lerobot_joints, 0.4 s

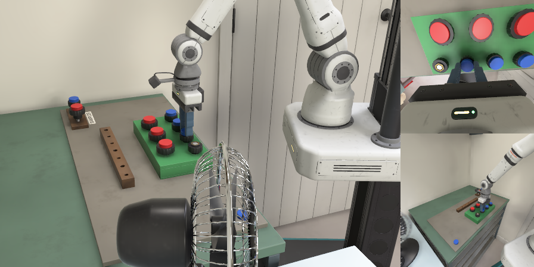R joints -16 21 123 0 35 -6, 472 120 90, 1 1 -100, 37 -93 0, 31. Torso joints 464. Camera 423 1285 658, 1 -89 -45, -100 -1 1
{"j1.pos": -16.1, "j2.pos": 21.5, "j3.pos": 123.0, "j4.pos": 0.4, "j5.pos": 35.0, "j6.pos": -6.0, "grip.pos": 28, "t1.pos": 463.6}

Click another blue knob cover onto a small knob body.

{"j1.pos": -16.1, "j2.pos": 22.7, "j3.pos": 123.2, "j4.pos": 0.5, "j5.pos": 33.8, "j6.pos": -6.1, "grip.pos": 17, "t1.pos": 462.9}
